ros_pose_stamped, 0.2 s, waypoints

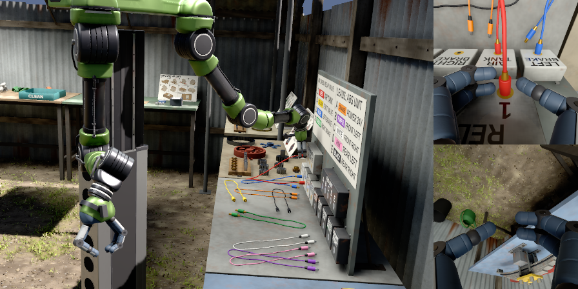R 369 -418 194, 26 -4 -97, 17 99 0, 24, tips 0 -21 130, 12 20 131, -12 20 130. L 224 874 185, 12 8 -99, -53 85 1, 24, tips 0 22 130, 12 -20 131, -12 -20 131. Base. Camera 1263 -1083 766, -61 76 -24, 77 64 5
right_pose: {position: {x: 0.3694, y: -0.4183, z: 0.1940}, orientation: {x: 0.086, y: 0.988, z: -0.011, w: 0.131}}
right_gripper: {position: 0.0240}
right_thumb: {thumb_x: 0.0000, thumb_y: -0.0210, thumb_z: 0.1296}
right_index: {index_x: 0.0115, index_y: 0.0199, index_z: 0.1305}
right_middle: {middle_x: -0.0115, middle_y: 0.0204, middle_z: 0.1305}
left_pose: {position: {x: 0.2236, y: 0.8740, z: 0.1850}, orientation: {x: -0.274, y: 0.959, z: 0.023, w: 0.071}}
left_gripper: {position: 0.0243}
left_thumb: {thumb_x: 0.0000, thumb_y: 0.0215, thumb_z: 0.1297}
left_index: {index_x: 0.0115, index_y: -0.0198, index_z: 0.1308}
left_middle: {middle_x: -0.0115, middle_y: -0.0200, middle_z: 0.1308}
base: {forward: 0.0000, left: 0.0000, turn_left: 0.000}

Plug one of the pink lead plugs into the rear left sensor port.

right_pose: {position: {x: 0.3696, y: -0.4179, z: 0.1940}, orientation: {x: 0.086, y: 0.988, z: -0.011, w: 0.131}}
right_gripper: {position: 0.0242}
right_thumb: {thumb_x: 0.0000, thumb_y: -0.0217, thumb_z: 0.1293}
right_index: {index_x: 0.0115, index_y: 0.0202, index_z: 0.1302}
right_middle: {middle_x: -0.0115, middle_y: 0.0203, middle_z: 0.1304}
left_pose: {position: {x: 0.2223, y: 0.8719, z: 0.1867}, orientation: {x: -0.274, y: 0.959, z: 0.023, w: 0.072}}
left_gripper: {position: 0.0250}
left_thumb: {thumb_x: 0.0000, thumb_y: 0.0216, thumb_z: 0.1292}
left_index: {index_x: 0.0115, index_y: -0.0204, index_z: 0.1303}
left_middle: {middle_x: -0.0115, middle_y: -0.0201, middle_z: 0.1311}
base: {forward: 0.0001, left: 0.0001, turn_left: 0.000}
